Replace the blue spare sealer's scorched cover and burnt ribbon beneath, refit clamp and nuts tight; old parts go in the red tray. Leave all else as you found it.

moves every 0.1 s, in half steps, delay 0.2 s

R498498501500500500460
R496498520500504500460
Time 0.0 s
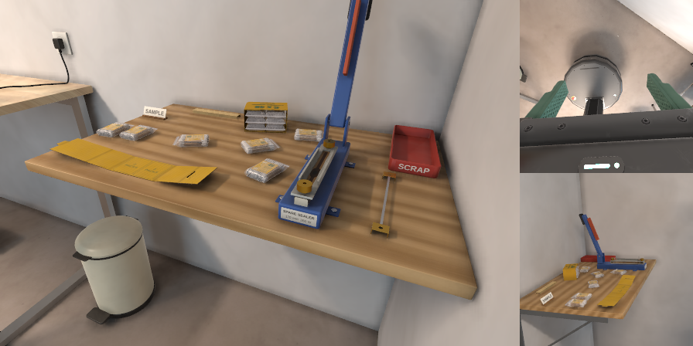C529 R479530243500600500520500402110e400426262

R495498551500512500460
R492498588500520500460
R488498616500528500460
R489496628500530500476
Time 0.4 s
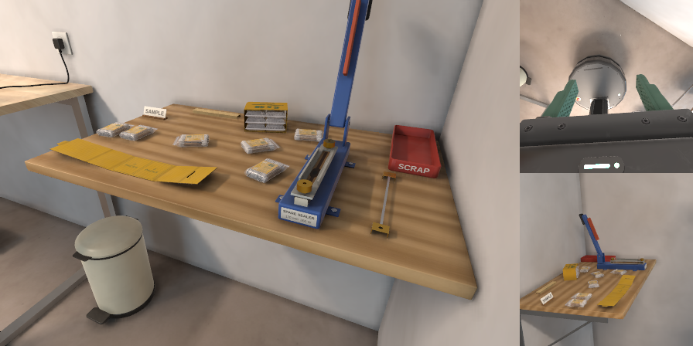C529 R478530250500600500514500401069e399426263

R489496633500530500500
R489496633502532501500
R487498632502532499500
R488498630502532499500
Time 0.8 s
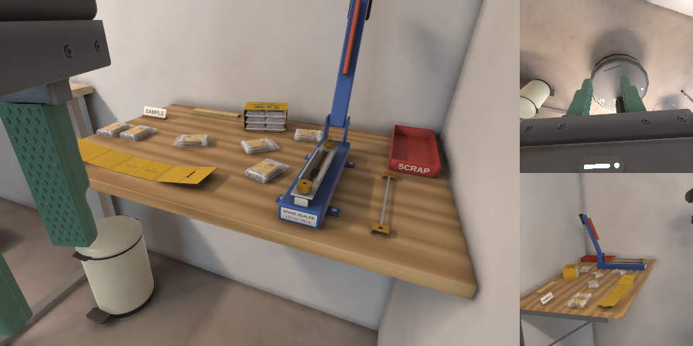C529 R476529278500600499491499400038e396425270

R490496631502532501500
R491496614502528501500
R492498588500520500500
R495498551502512501500
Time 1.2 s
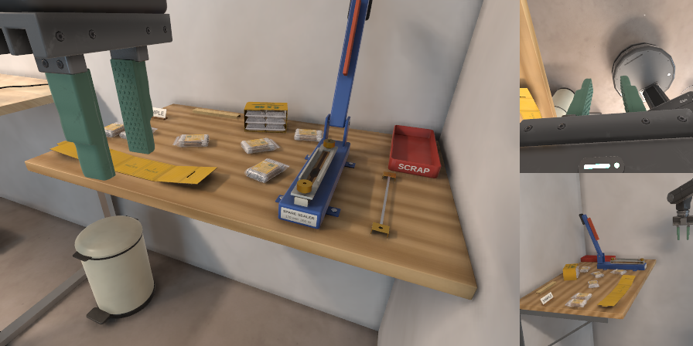C529 R474529306500600499468499405038e396426278

R498498520
hold
hold
hold
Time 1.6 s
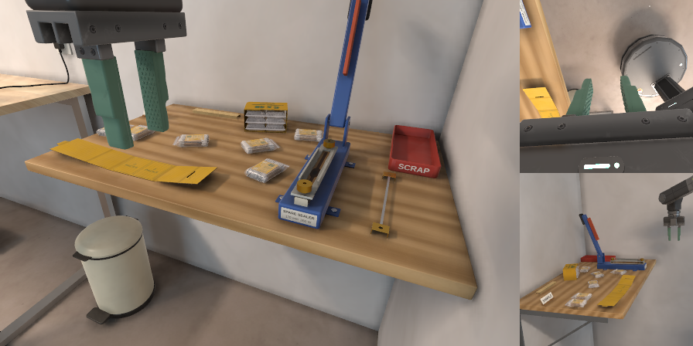C529 R473529315500600500461500408038e398427283

hold
hold
R499498498
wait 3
B503502500
B511506500
B523511500
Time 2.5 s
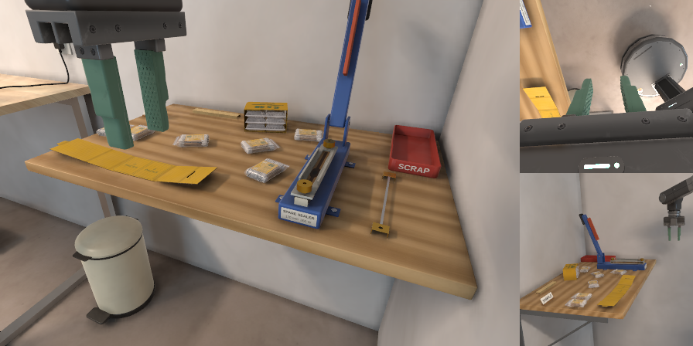C529 R473529315500600500461500408038e398427283

B534517500
B543522500
B549526500
B554528500
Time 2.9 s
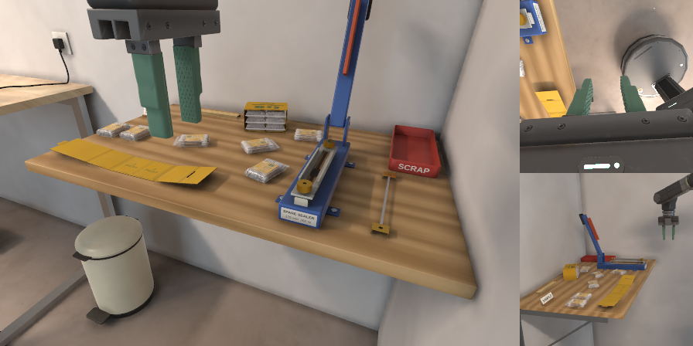C529 R483529323500600500461500408038e405427289

B556529500
B557529500
B555528500
B550525500
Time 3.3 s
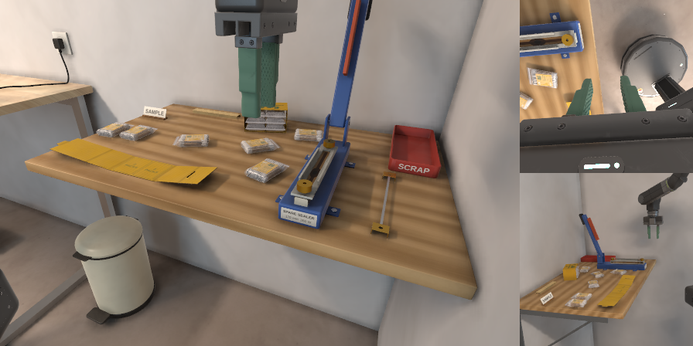C529 R504529340500600500461500408038e425427305

R497498497 B543522500
B534518500
B525513500
B514507500
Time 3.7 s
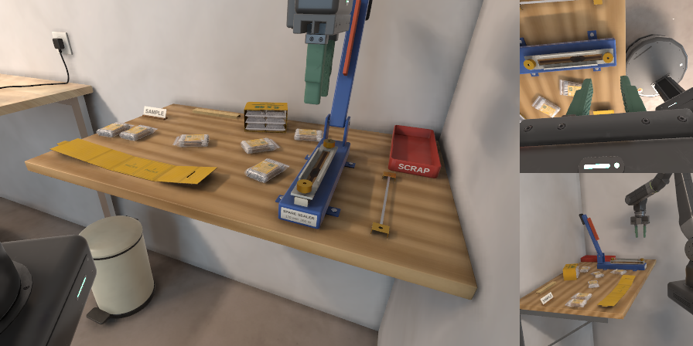C529 R522529354500600500461500408038e445427321

hold
hold
hold
hold
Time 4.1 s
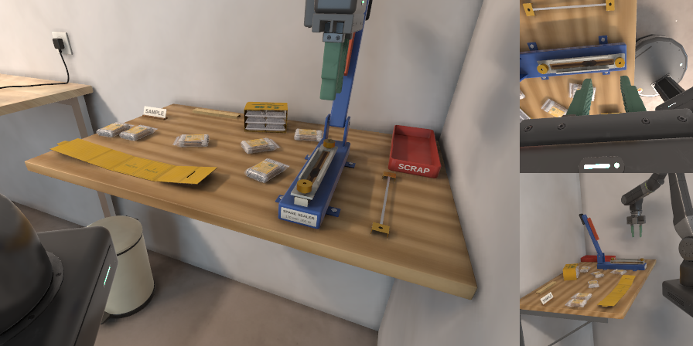C529 R526529358500600500461500408038e451427325

hold
hold
hold
R496498499
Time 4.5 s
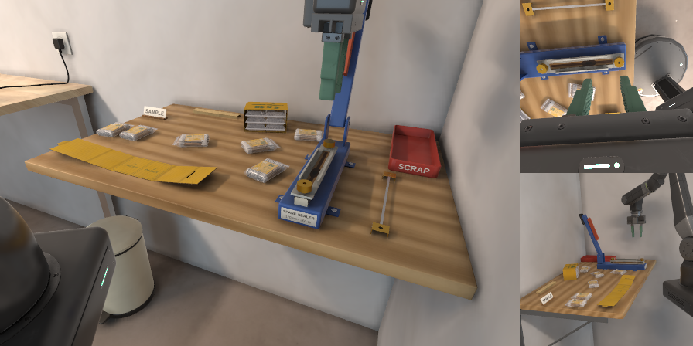C529 R526529358500600500461500408038e451427325

R490498497 B503500500
R485500495 B507500500
R481500494 B510500500
R478500496 B512500500
R475498494 B513500500
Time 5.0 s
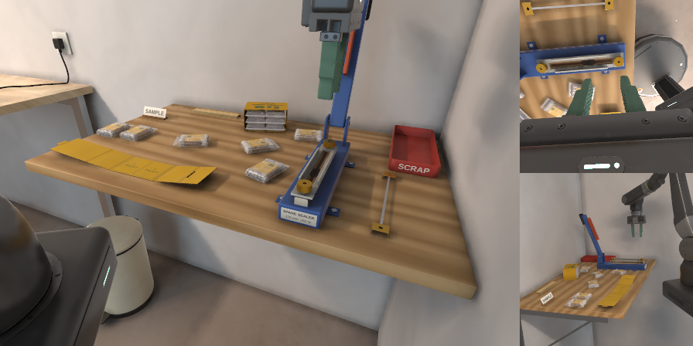C529 R526529358500600500461500408038e451427325

R475500494 B512499500
R478498496 B511499500
R483498495 B508500500
R489498497 B505500500
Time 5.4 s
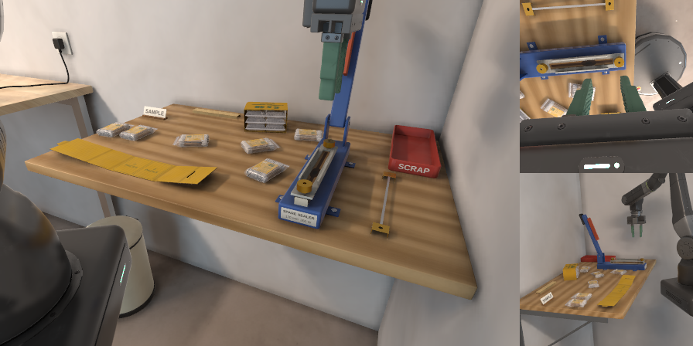C529 R526529358500600500461500408038e452426324

hold
hold
hold
hold
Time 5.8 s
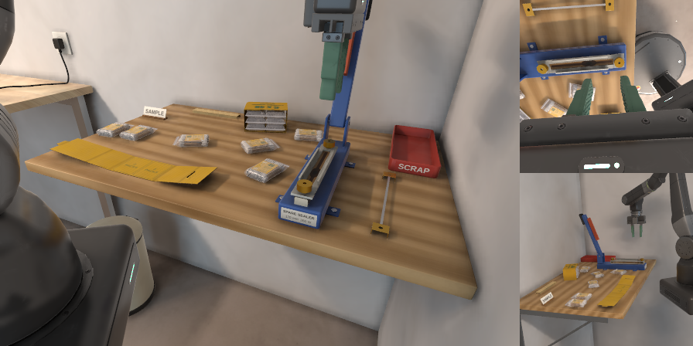C529 R527529358500600500461500408038e453425324

R495522496500538500500
R488544492500576500500
R486554490500594500500
R486556490500600500500
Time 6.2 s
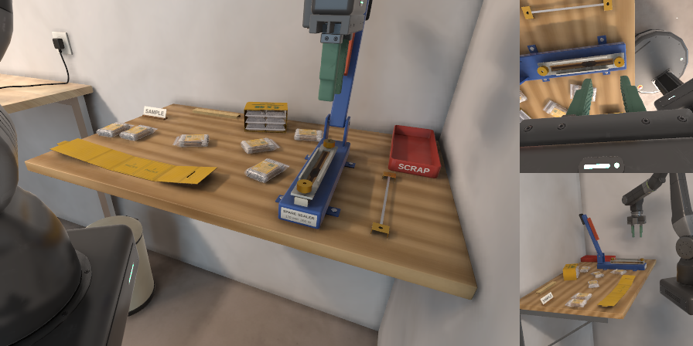C529 R526530357500600500451500413038e453425324

R486558490500602500500
R486558490501602498500
R484558489501602498500
R484556489500600500500
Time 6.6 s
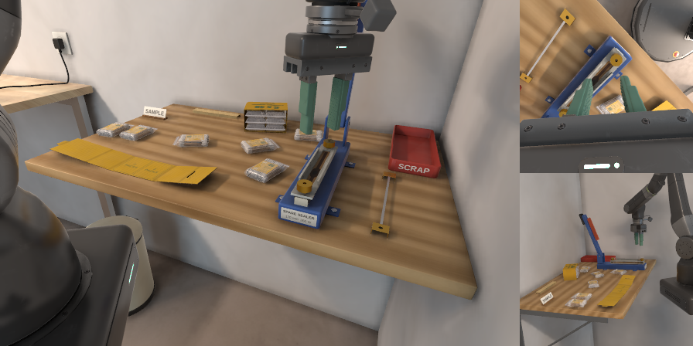C529 R523543355500600500405500468038e457427327

R488554490500598500500
R490552493500588500500
R491542495500554500500
R495530496
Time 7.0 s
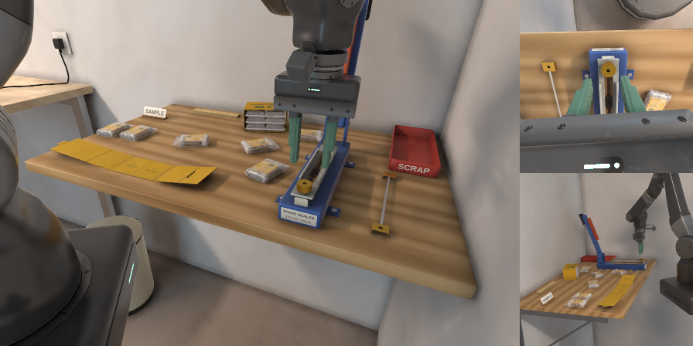C529 R520556353500600500409500541038e462429330

R497526497
R499524498
R499514498
hold
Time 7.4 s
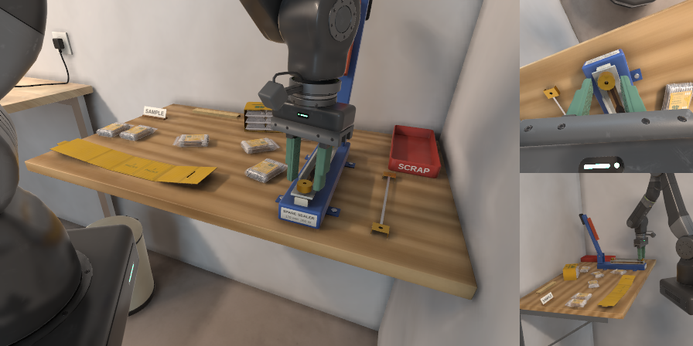C529 R519564353500600500421500562038e467431334

R498498499
hold
hold
hold
R499498498500502500462
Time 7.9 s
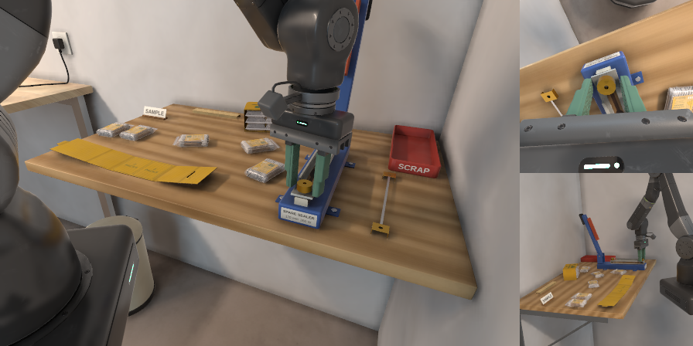C529 R519566353500600500421500562038e468432335

hold
hold
R500500500
hold
hold
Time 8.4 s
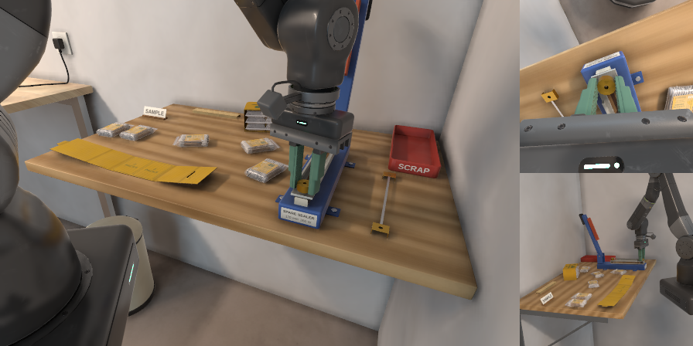C529 R519565353500600500422500562023e468432335

R500500500501472498500
R499500498501424498500
R499500498500392500500
R499500498500382500500
R499500498500380500500
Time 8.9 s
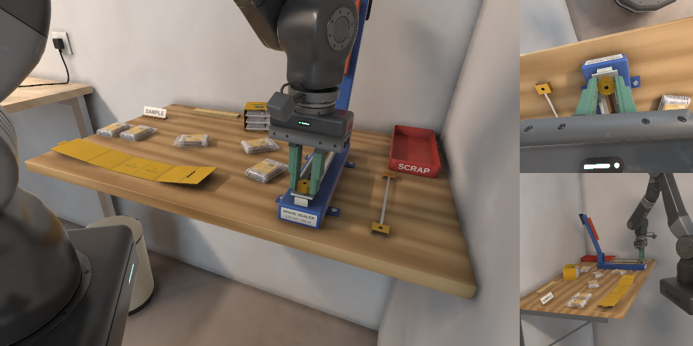C529 R519565353500600500408500540023e468432335

R499500498500382500500
R499500498500382500500
R499500498500380500500
R499500498500380500500
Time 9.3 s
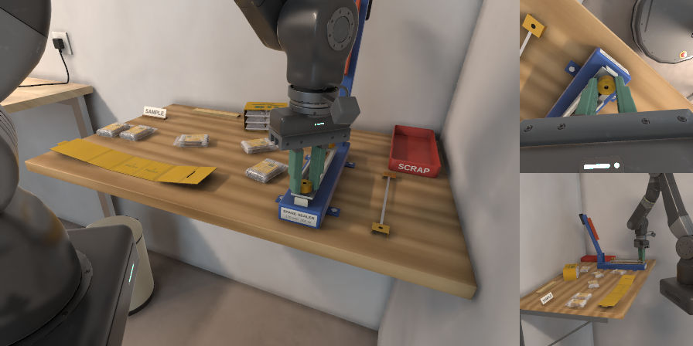C529 R519565353500600500411500455023e468432335

R499500498500382500500
R499500498500382500500
R499500498500380500500
R499500498500380500500
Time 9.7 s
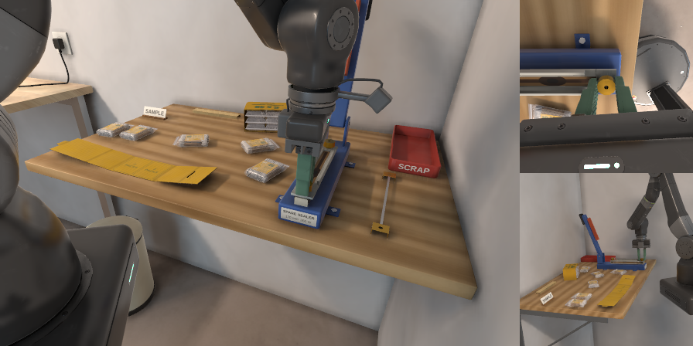C529 R519565353500600500480500402023e468432335

R499500498500382500500
R499500498500382500500
R499500498500380500500
R499500498500380500500
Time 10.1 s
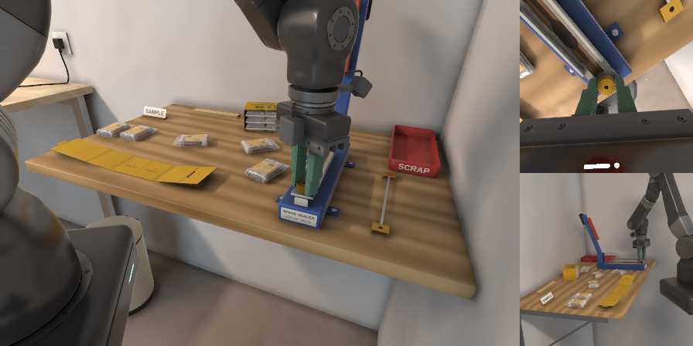C529 R519565353500600500563500423023e468432335

R499500498500382500500
R499500498500382500500
R499500498500380500500
R499500498500380500500
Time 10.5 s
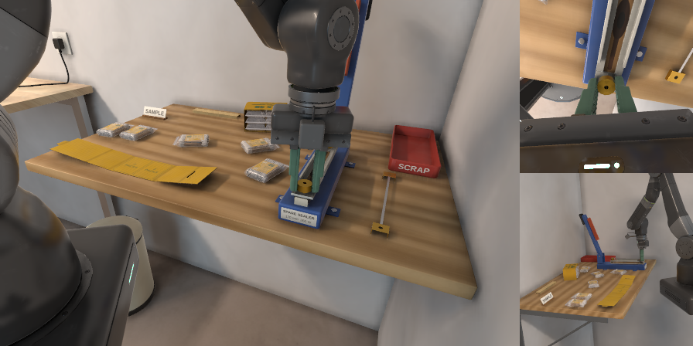C529 R519565353500600500600500501023e468432335

R499500498500380500500
R499500498500382500500
R499500498500382500500
R499500498500380500500
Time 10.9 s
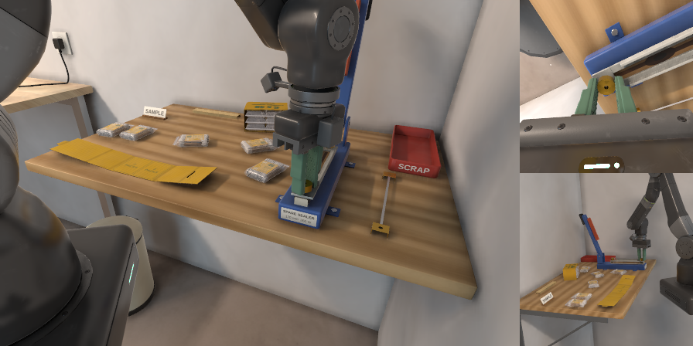C529 R519565353500600500562500579023e468432335

R499500498500380500500
R499500498500408500500
R499500498500456500500
R499500498500488500500
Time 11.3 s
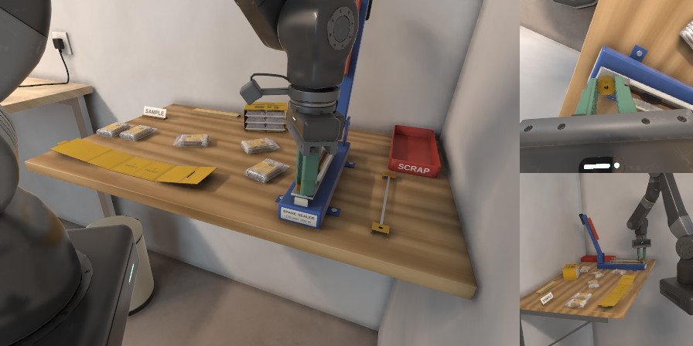C529 R519565353500600500477500597023e468432335

hold
hold
R499500498500500500510
R499500498500500500509
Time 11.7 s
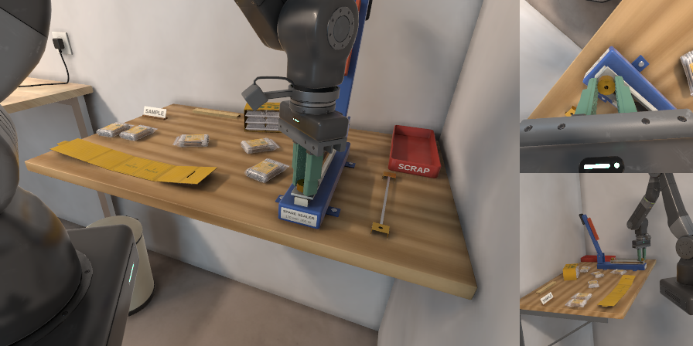C529 R519565353500600500458500591023e468432335

hold
hold
R500498500501528498500
R498498499501574498500
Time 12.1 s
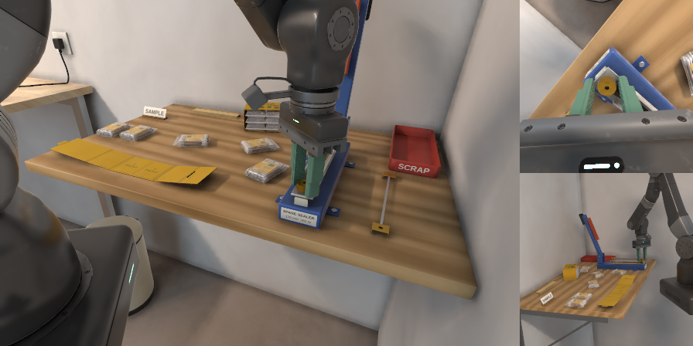C529 R519565352500600500458500591032e468432335

R498500499500606500500
R501500498500618500500
R501498498500620500500
R498498499500620500500
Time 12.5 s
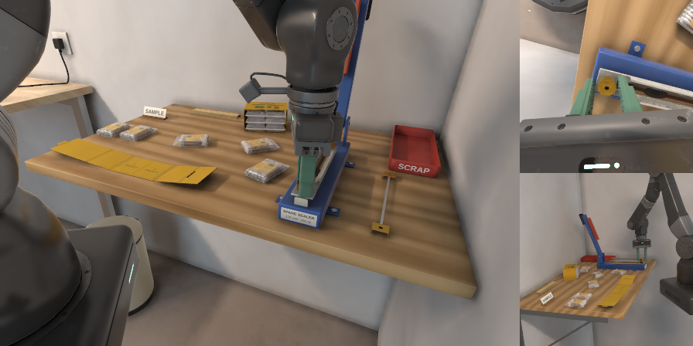C529 R519565352500600500504500600032e468432335

R498498499500618500500
R498500499500618500500
R499500498500620500500
R499500498500620500500
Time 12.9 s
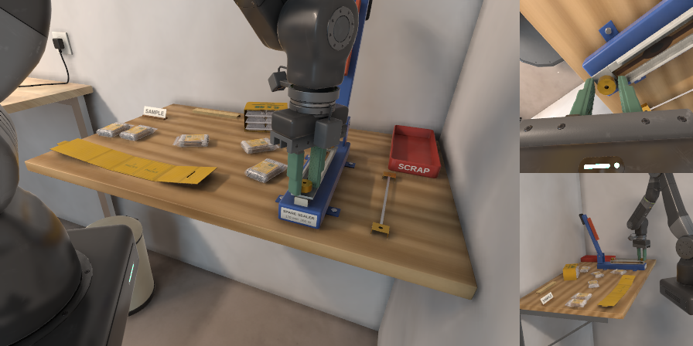C529 R519565352500600500587500550032e468432335

R498498499500618500500
R498498499500618500500
R498498499500618500500
R498500499500620500500
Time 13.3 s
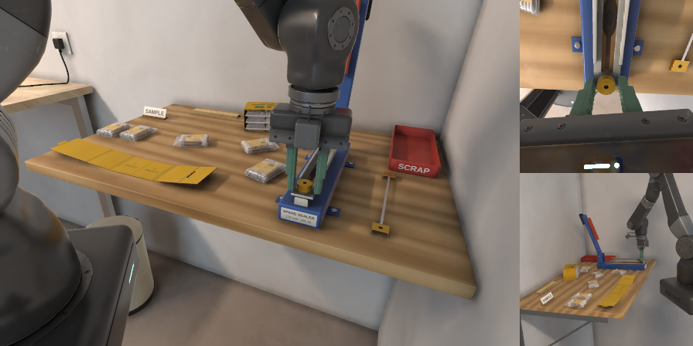C529 R519565352500600500593500464032e468432335

R500500500500620500500
R501500498500618500500
R499498498500618500500
R498498499500620500500
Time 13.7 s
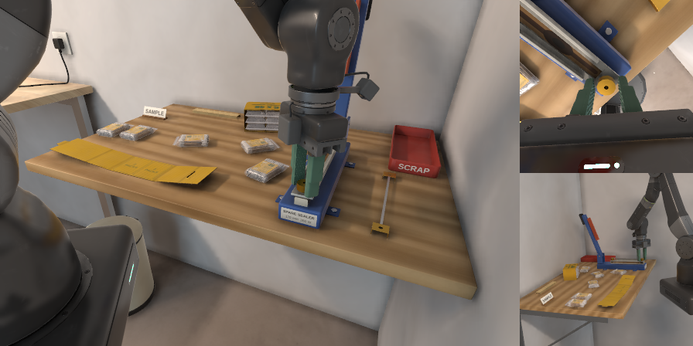C529 R519565353500600500530500405032e468432335

R498498499500620500500
R498500499500618500500
R499500498501618498500
R499500498501618498500
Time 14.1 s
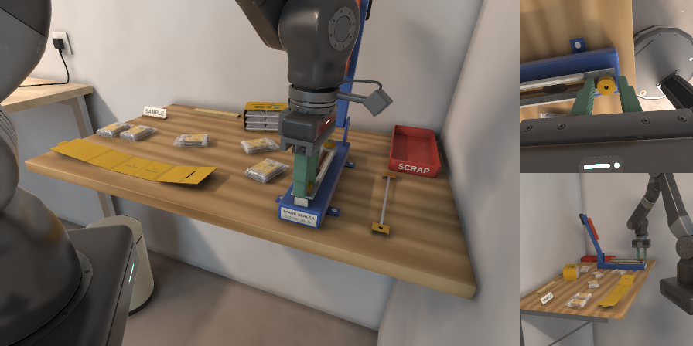C529 R519565353499600500444500417032e468432335

R498498499500620500500
R500498500500620500500
R500498500500618500500
R499500498500618500500
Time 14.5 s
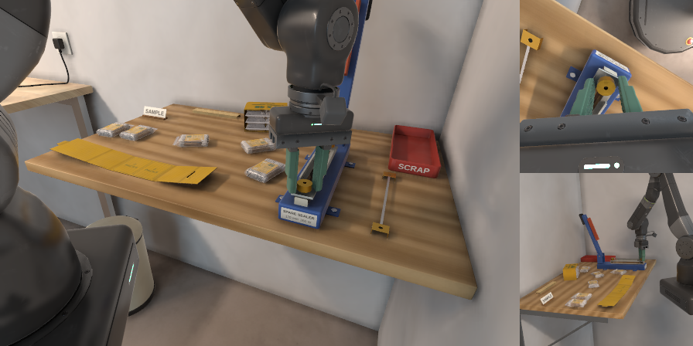C529 R519565352500600500400500492032e468432335

R499500498500592500500
R498500499500546500500
R498498499
hold
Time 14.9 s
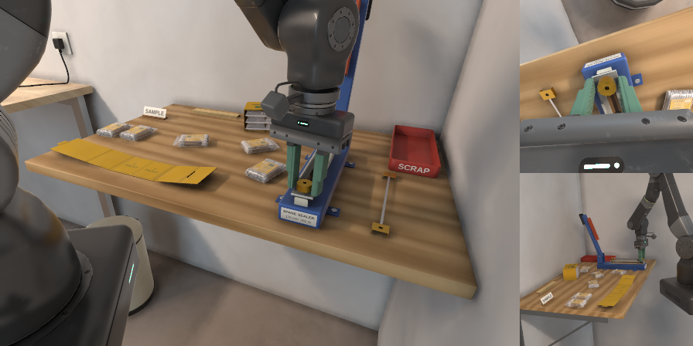C529 R519565352500600500421500561032e468432335

hold
R501500498501500498468
hold
R498498499
hold
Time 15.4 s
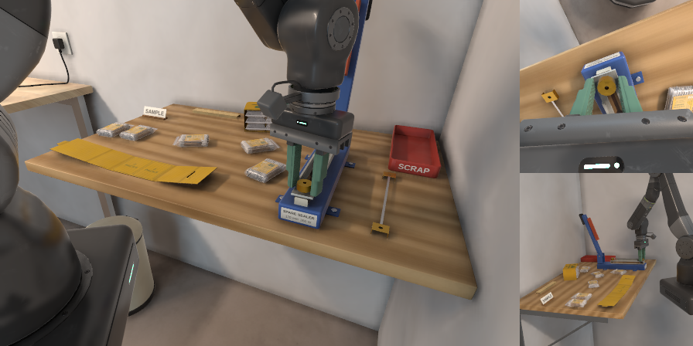C529 R519565352500600500422500562032e468432335

hold
hold
R501498498500472500500
R501498498500426500500
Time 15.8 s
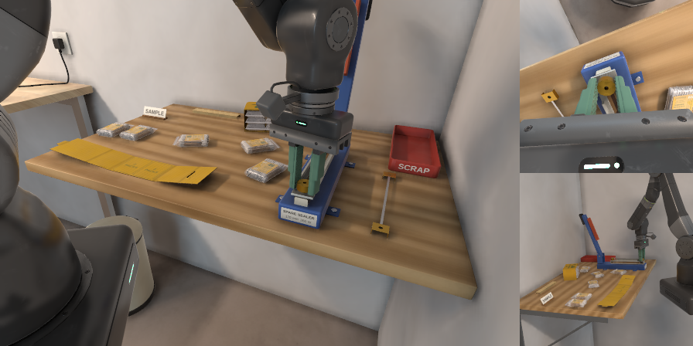C529 R519565352500600500422500562023e468432335

R499498498500392500500
R498498499500382500500
R498498499500382500500
R498498499500380500500
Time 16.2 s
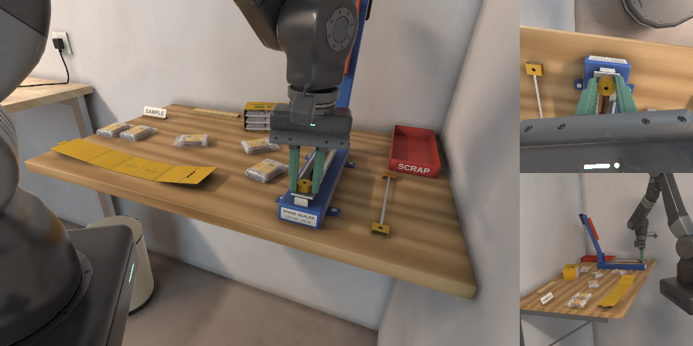C529 R519565352500600500400500508023e468432334

R499498498500380500500
R499498498500382500500
R499498498500382500500
R499498498500380500500
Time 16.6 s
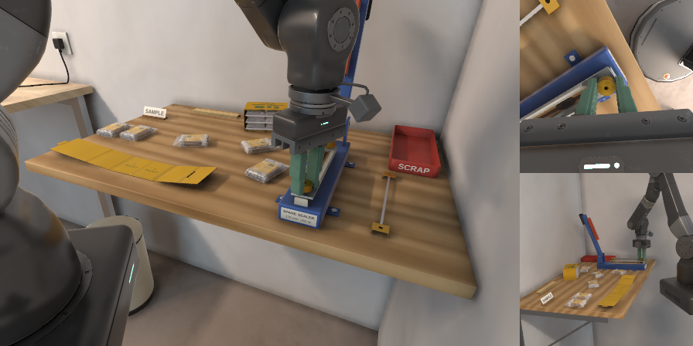C529 R519565353500600500431500428023e468432334

R499498498500380500500
R499498498500380500500
R499498498500382500500
R497498497500382500500
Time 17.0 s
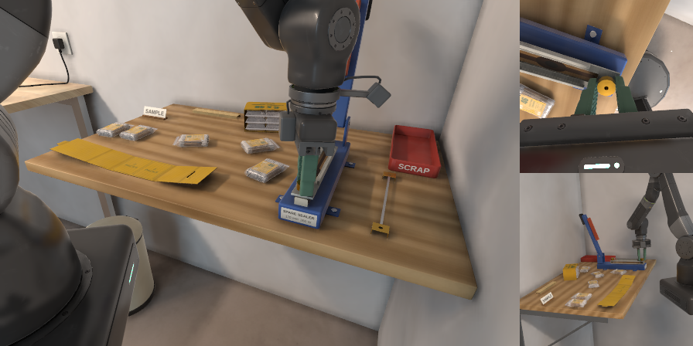C529 R519565353500600500513500401023e468432335

R497498497500380500500
R499498498500380500500
R499498498500382500500
R499498498500382500500
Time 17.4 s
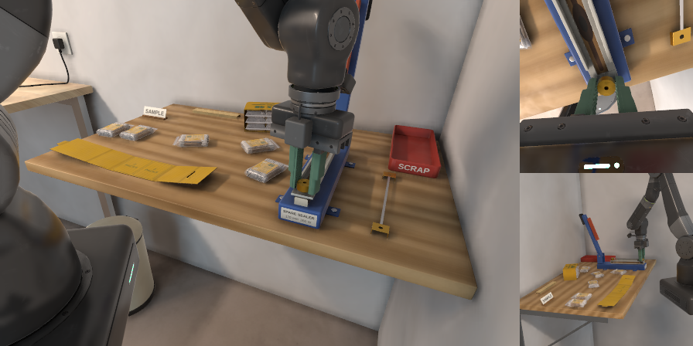C529 R519565353500600500585500448023e468432335

R499498498500380500500
R499498498500380500500
R499498496500382500500
R499498496500382500500
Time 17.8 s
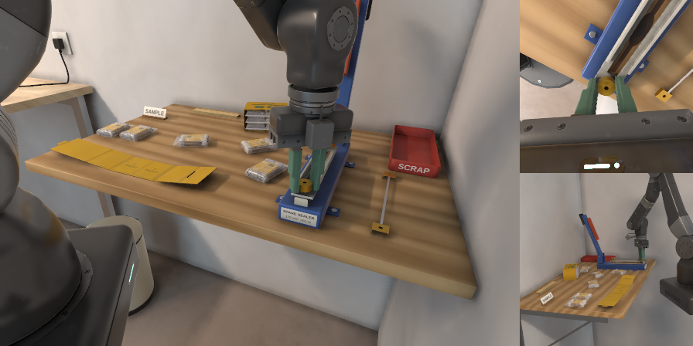C529 R519565353500600500594500534023e468432335

R499498496500380500500
R499498498500380500500
R499498498500380500500
R501498498500382500500
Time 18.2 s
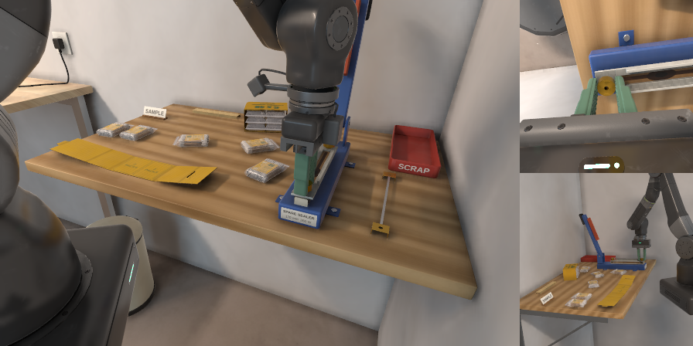C529 R519565353500600500532500595023e467432335

R501498498500408500500
R501498498500454500500
hold
hold
